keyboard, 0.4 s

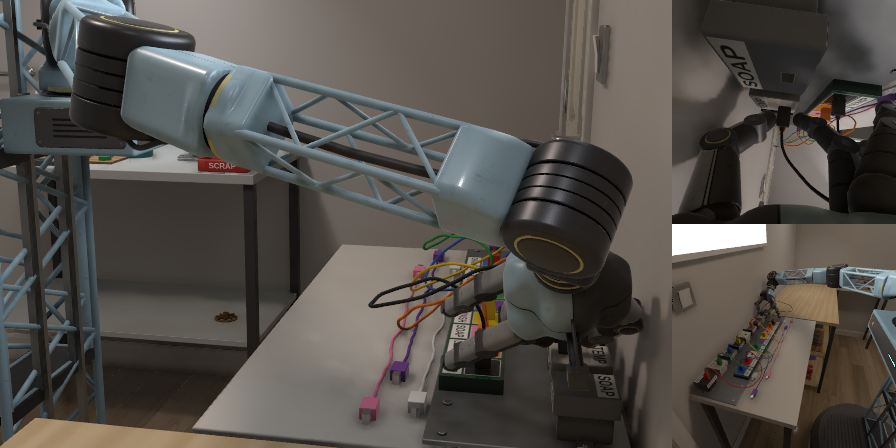R 241 313 857, 23 63 74, -97 10 21, 22, tips 0 -23 175, 30 119 162, 0 23 178, -30 119 162. Base. Camera 394, 0 22 97, 100 0 0

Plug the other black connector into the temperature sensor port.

> a1 r2 s1 z11 thumb 0 -3 1 index 0 2 -1 middle 0 -1 0 ring 0 2 -2
